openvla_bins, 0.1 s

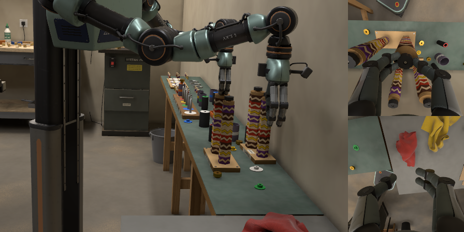R 244 3 1148, -5 97 24, 1 24 -97, 40, tips 0 -29 145, 12 28 147, -12 28 147. L 187 -100 1779, -4 97 24, -6 -24 97, 23, tips 0 21 145, 12 -19 146, -12 -19 146. Base. Camera 594, 5 -97 -24

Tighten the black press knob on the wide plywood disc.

128 128 128 128 128 128 82 128 128 128 128 128 128 128 128 128 128 128 128 127 162 136 17 128 128 128 128 128 128 128 128 128 128 128 128
